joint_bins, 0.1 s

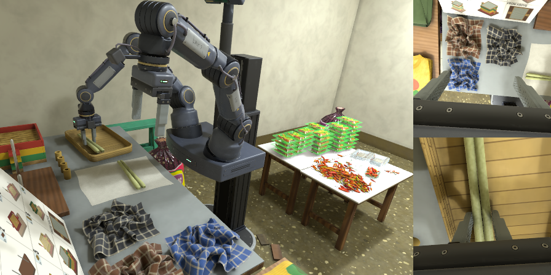R joints -10 40 -29 93 -2 46 74, 508 -298 808, 0 1 -100, -100 -10 0, 32. L joints 9 36 -3 23 -17 109 -20, 558 417 1152, 10 0 -99, 0 -100 0, 110. Torso joints 446. Base. Camera 837 997 1390, -57 -72 -39, -80 59 7

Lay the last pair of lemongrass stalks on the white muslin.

123 122 126 127 126 135 130 69 128 128 128 128 128 128 128 255 128 128 128 128
